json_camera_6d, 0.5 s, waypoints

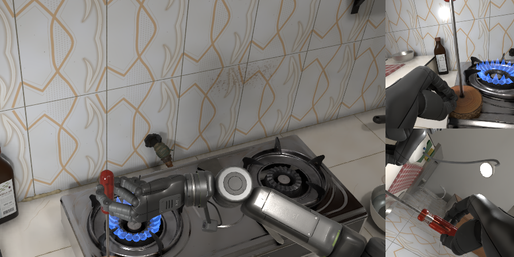R -152 107 1039, -87 -33 35, -48 52 -70, 17, tips 15 31 124, 24 63 125, 6 63 125, -10 43 56, -22 41 51. L -178 311 1162, 3 20 98, 70 70 -16, 0, tips 14 -42 123, 22 -51 126, 4 -50 125, -13 -51 122, -28 -53 109. Base. Camera 1016, 9 -77 -63
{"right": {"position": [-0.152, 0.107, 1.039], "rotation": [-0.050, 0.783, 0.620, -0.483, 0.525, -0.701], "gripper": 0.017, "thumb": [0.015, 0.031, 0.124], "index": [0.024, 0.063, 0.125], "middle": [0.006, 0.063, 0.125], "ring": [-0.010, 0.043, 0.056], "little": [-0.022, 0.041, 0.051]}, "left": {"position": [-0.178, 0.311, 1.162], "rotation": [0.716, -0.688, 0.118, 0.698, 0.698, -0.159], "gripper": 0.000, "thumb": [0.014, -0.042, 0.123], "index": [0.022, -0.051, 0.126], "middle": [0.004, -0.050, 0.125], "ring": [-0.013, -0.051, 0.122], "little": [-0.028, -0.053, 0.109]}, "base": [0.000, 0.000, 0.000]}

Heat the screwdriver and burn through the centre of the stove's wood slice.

{"right": {"position": [-0.152, 0.110, 1.042], "rotation": [-0.043, 0.784, 0.619, -0.483, 0.526, -0.700], "gripper": 0.002, "thumb": [0.019, 0.055, 0.115], "index": [0.022, 0.050, 0.120], "middle": [0.006, 0.050, 0.120], "ring": [-0.010, 0.043, 0.056], "little": [-0.022, 0.041, 0.051]}, "left": {"position": [-0.178, 0.314, 1.165], "rotation": [0.713, -0.691, 0.121, 0.701, 0.695, -0.164], "gripper": 0.000, "thumb": [0.015, -0.045, 0.123], "index": [0.021, -0.048, 0.125], "middle": [0.004, -0.049, 0.125], "ring": [-0.013, -0.051, 0.122], "little": [-0.028, -0.053, 0.109]}, "base": [0.000, 0.000, 0.000]}
